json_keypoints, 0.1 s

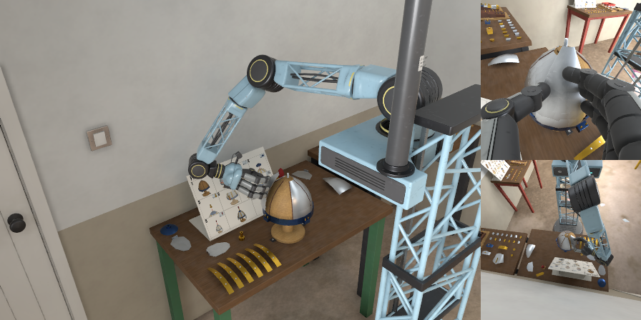R 587 123 268, -49 -79 -37, -85 52 3, 45, tips 0 -28 175, 30 10 174, 0 40 179, -30 46 178. Base. Camera -584 1009 1200, 73 -48 -49, -58 -81 -6
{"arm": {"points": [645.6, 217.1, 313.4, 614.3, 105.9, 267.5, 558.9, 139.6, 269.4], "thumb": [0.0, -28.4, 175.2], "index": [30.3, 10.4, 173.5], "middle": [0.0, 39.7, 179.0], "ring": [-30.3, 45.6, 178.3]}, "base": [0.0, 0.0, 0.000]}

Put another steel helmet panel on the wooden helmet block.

{"arm": {"points": [640.7, 219.7, 311.3, 605.8, 111.1, 266.2, 562.1, 135.7, 268.8], "thumb": [0.0, -3.6, 165.2], "index": [30.3, 10.9, 173.3], "middle": [0.0, 21.5, 174.8], "ring": [-30.3, 27.2, 175.3]}}
